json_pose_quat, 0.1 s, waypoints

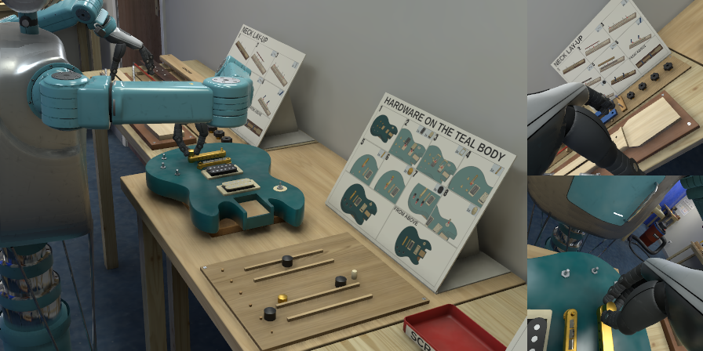R 421 -50 946, 0 -2 -100, -74 67 -2, 8, tips 15 35 124, 24 58 126, 6 59 125. L 420 318 1049, 0 0 -100, -100 0 0, 96, tips 15 12 123, 21 -106 124, 4 -106 125. Base. Camera -293 -1509 1612, 49 77 -41, 85 -53 1
{"right": {"position": [0.421, -0.050, 0.946], "rotation": [0.002, 0.407, -0.913, 0.009], "gripper": 0.008, "thumb": [0.015, 0.035, 0.124], "index": [0.024, 0.058, 0.126], "middle": [0.006, 0.059, 0.125]}, "left": {"position": [0.420, 0.318, 1.049], "rotation": [0.001, -0.707, 0.708, -0.002], "gripper": 0.096, "thumb": [0.015, 0.012, 0.123], "index": [0.021, -0.106, 0.124], "middle": [0.004, -0.106, 0.125]}, "base": [0.000, 0.000, 0.000]}

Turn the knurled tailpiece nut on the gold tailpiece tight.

{"right": {"rotation": [-0.001, 0.013, -1.000, 0.005], "gripper": 0.000, "thumb": [0.017, 0.046, 0.120], "index": [0.022, 0.050, 0.123], "middle": [0.005, 0.053, 0.123]}, "left": {"rotation": [0.000, -0.707, 0.707, 0.000]}}
